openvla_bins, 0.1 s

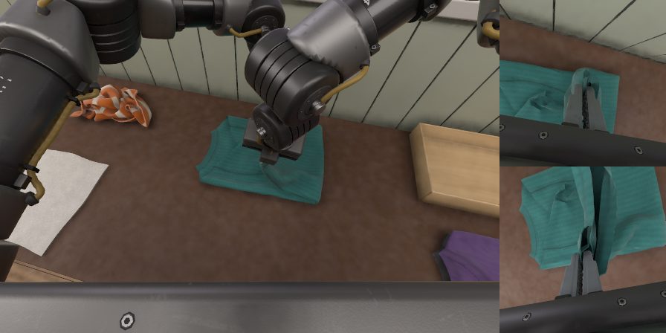R 40 -35 539, -6 17 98, 96 26 1, 4. L 89 -207 651, 27 20 94, 94 13 -30, 4. Base. Head 0 57. Camera 615, 0 -54 -84

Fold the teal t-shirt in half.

121 130 135 124 130 127 12 121 130 135 125 127 129 0 128 128 128 128 128
